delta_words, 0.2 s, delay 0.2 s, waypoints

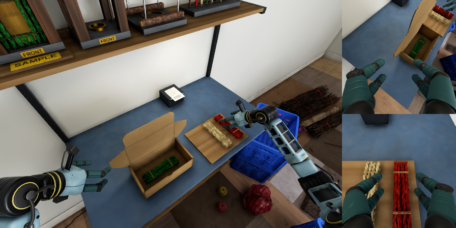R 314 671 575, -37 76 53, 81 0 58, 68, tips 19 -42 131, 19 42 131, -19 42 131, -19 -42 131. L -235 503 213, 25 80 54, 94 -8 -33, 57, tips 19 37 131, 19 -37 131, -19 -37 131, -19 37 131. Base. Camera 743, 0 74 68, 100 0 0

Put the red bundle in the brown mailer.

R down 15 tipaway 0 close 6t500506500i500494500m500494500r500506500 L near 1 tipaway 1 open 1t500500500i500500499m500500499r500500499 B500500500
